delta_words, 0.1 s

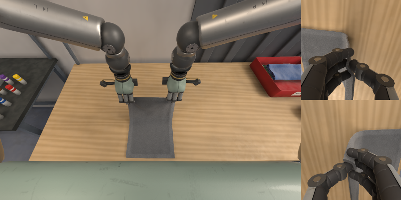R 105 494 332, -1 100 -1, 1 -1 -100, 0, tips 0 -5 143, 23 2 145, 0 12 148, -23 2 144. L -106 496 325, 0 100 -2, 0 2 100, 1, tips 0 6 143, 23 -4 145, 0 -13 148, -23 -5 144. Base. Head 0 57. Camera 1509, 0 84 54, 100 0 0

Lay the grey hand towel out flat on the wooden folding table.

R down 18 away 17 tipaway 1t500506497i500501500m500490496r500500500 L down 18 away 16 tipaway 1 close 1t500494497i500500500m500509497 B500500500
